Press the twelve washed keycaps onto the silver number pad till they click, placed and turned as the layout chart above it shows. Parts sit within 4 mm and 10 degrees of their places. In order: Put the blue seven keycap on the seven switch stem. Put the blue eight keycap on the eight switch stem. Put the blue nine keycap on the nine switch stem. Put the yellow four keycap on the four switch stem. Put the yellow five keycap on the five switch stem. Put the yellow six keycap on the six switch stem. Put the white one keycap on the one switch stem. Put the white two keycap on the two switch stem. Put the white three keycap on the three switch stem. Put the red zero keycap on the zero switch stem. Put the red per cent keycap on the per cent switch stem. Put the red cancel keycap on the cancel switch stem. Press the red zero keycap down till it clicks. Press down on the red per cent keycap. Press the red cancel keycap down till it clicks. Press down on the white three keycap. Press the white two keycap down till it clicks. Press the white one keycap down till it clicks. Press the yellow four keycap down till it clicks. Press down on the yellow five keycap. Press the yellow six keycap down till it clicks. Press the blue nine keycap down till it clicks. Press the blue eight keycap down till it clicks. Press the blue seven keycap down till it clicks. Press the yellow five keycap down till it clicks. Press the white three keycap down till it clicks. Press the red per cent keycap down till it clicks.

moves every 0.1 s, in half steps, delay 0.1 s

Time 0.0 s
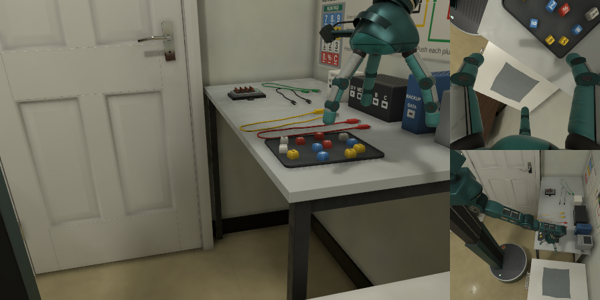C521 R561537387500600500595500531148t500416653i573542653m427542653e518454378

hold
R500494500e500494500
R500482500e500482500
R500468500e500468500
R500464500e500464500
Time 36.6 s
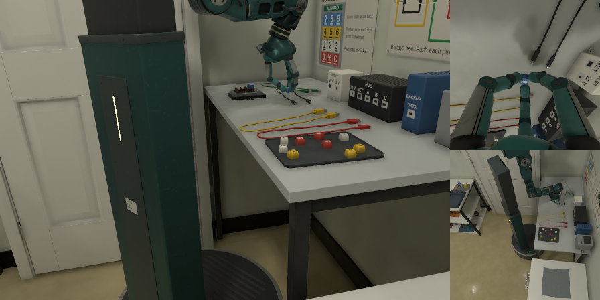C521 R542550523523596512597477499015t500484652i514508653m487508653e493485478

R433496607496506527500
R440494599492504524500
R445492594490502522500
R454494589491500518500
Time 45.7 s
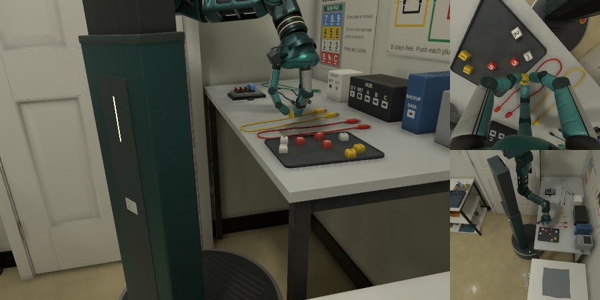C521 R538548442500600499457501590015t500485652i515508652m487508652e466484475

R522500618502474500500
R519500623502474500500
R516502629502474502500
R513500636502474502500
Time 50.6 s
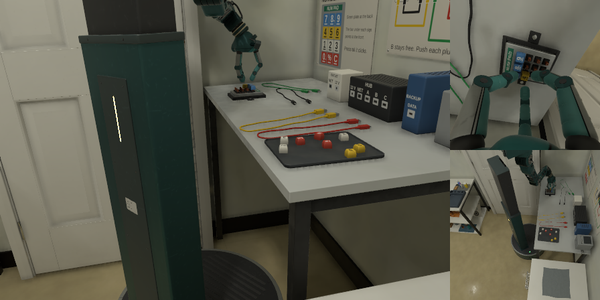C521 R515549568500600501400500507026t500478652i519511653m482510652e488478505

R522494436498516500500m499500500
R529498418498522500500
R536500399500528500500
R538500386500530500500
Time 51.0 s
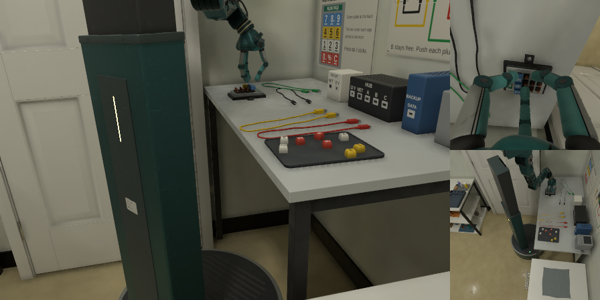C521 R521548552500600500403500522027t500478652i519511653m481511652e488483492

R542500377500532500500
R543500373498534500500
R543500373498534500500
R541502373498534498500
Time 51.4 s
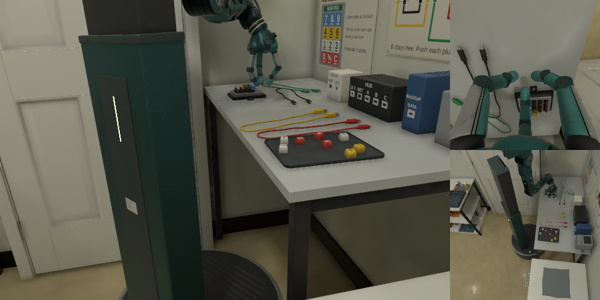C521 R529548527499600501410499544027t500478652i519511653m481511652e485485475

R543502373498536498500
R543500373498536498500
R545500373500534500500
R543500373500534498500
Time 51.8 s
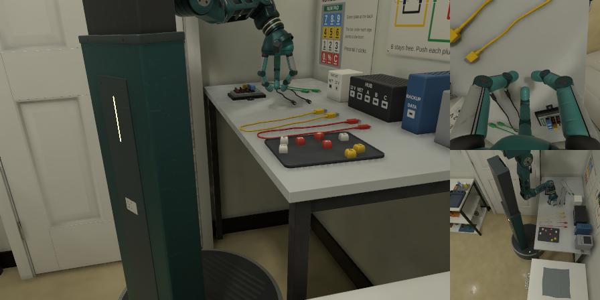C521 R538548500499600501424499565027t500478652i519511653m481511652e478485466

R545500373498534498500
R545500373496534499500
R545502373498534498500
R545502373498534498500
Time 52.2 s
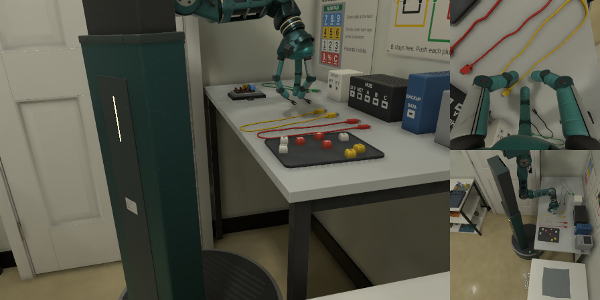C521 R547548474499600501442499582027t500478652i519511653m481511652e474485469

R547500372498534498500
R549500370496534499500
R547500370496534499500
R545500373496534501500
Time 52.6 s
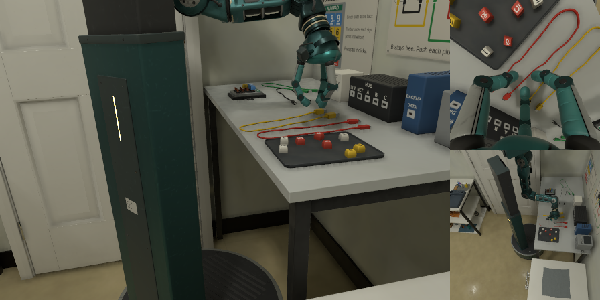C521 R555548448500600501464499593027t500478652i519511653m481511652e484485471

R544500379498534500500
R542500385498530500500
R536508403498526498500
R531516420496520499500
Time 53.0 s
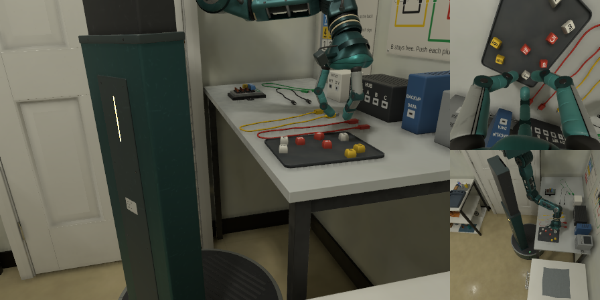C521 R563549425500600501485499599027t500478652i519511653m481511652e499484465

R523530443498516500500
R516538461498510500500
R509532478498506500500
R505520491
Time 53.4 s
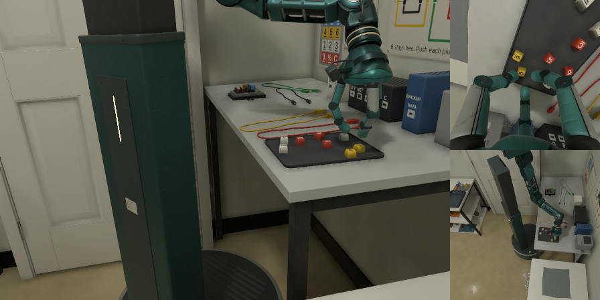C521 R566555416499600501493499600027t500478652i519511653m481511652e508481460

R502508498
hold
R500500500
hold
hold
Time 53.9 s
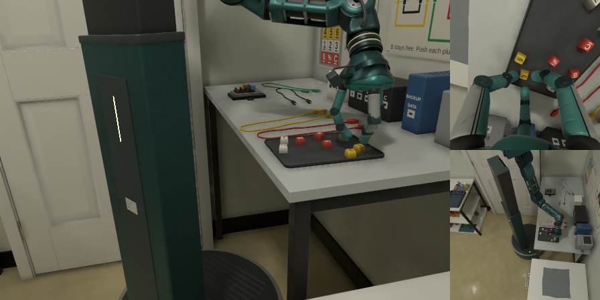C521 R567557416500600500493500600027t500478652i519511653m481511652e508481460

hold
R500512500
R500526500t500502500i497498500m502499500
R500528500t500505500i495497500m504498500
R500520500
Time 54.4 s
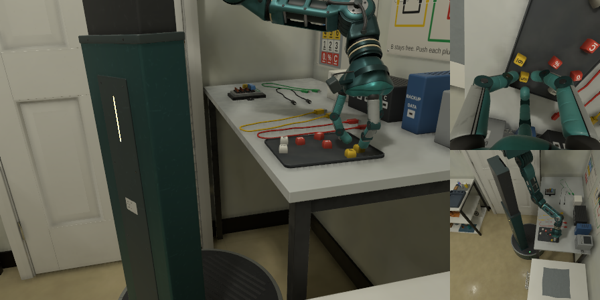C521 R567560416499600500493500600023t500480652i517510653m482510652e510480459

R500512500500502498500t500505500i495497499m504498500
Rt500505500i495497499m504497500
Rt500505500i499499500m504497500
Rt500502499i495497498m504498498
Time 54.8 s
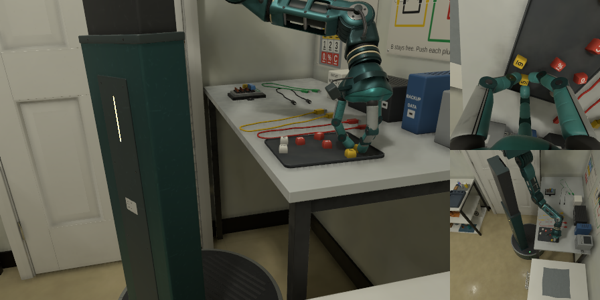C521 R567562416500600500494500600016t500484653i514508653m485508653e510480459

Rt500502498i495497497m504498497
Rm504498497
R500498500
R500482500
R500464500
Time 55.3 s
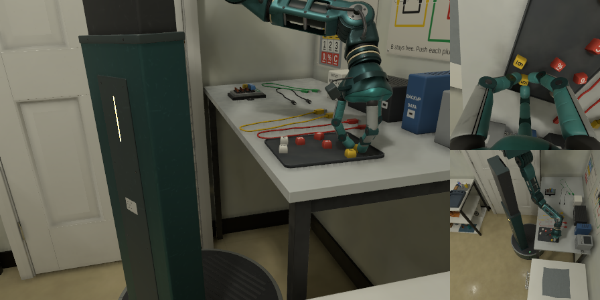C521 R567562416500600500494500600015t500484652i513508653m486508652e509480459

R500450502
R499446506500498500500
R494452515500494502500
R489464528500492502500
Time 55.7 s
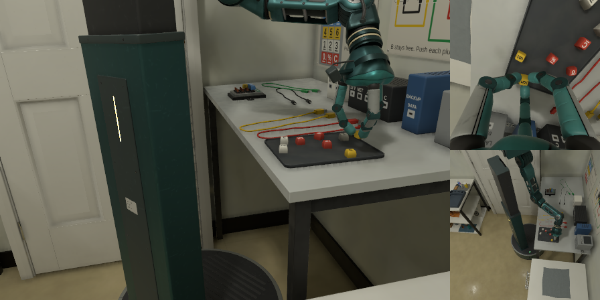C521 R567552416500600500493500600015t500484652i513508653m486508652e506482461

R482480548500486500500
R477492569500482500500
R469500590500476500500
R463500606502470500500
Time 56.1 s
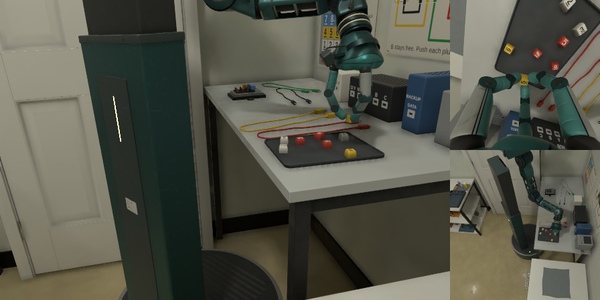C521 R563548428500600499483501598015t500484652i513508653m486508652e496484468

R459502616502466500500
R458500623502466500500
R456500625502466502500
R456500625502464502500
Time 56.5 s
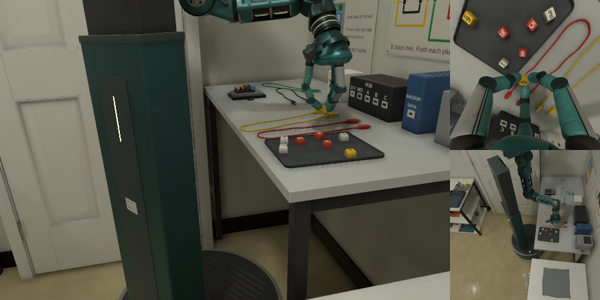C521 R554548452500600499460501592015t500484652i513508653m486508652e480485471

R457502627502464500500
R457502629502464500500
R455502629502464502500
R455502627502464502500
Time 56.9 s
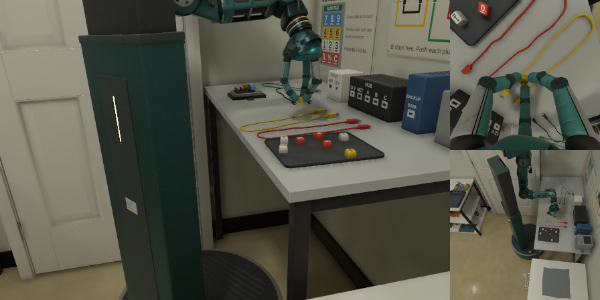C521 R545548477500600499438501579015t500484652i513508653m486508652e473485467

R457502629502464502500
R459500629504466501500
R457500631504466501500
R457500631502464502500
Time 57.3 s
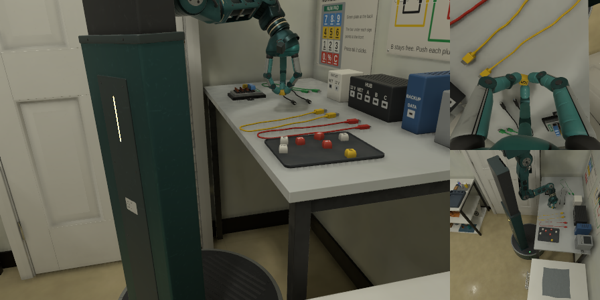C521 R536548503500600499421501561015t500484652i513508653m486508652e479485466

R455502631502464502500
R457500631502464502500
R457500631502464502500
R457500629502464502500
